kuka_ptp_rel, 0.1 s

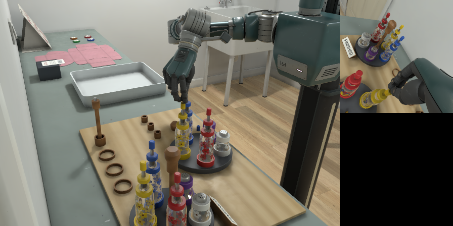R joints 84 33 -70 108 67 -78 39, 535 24 238, -1 0 -100, 82 57 0, 0, tips 14 45 123, 24 50 126, 6 53 125, -10 42 57, -22 41 51. Torso joints 624. Base. Camera 930 747 621, -39 -79 -47, -90 44 0

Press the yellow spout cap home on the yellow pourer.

PTP_REL {A1 -0.43, A2 0.07, A3 -0.19, A4 0.16, A5 -0.45, A6 0.29, A7 0.10}
SET_thumb({thumb_x -1.0, thumb_y -7.0, thumb_z 3.0})
SET_index({index_x 1.0, index_y 3.9, index_z 1.6})
SET_middle({middle_x 0.0, middle_y 3.0, middle_z 2.0})
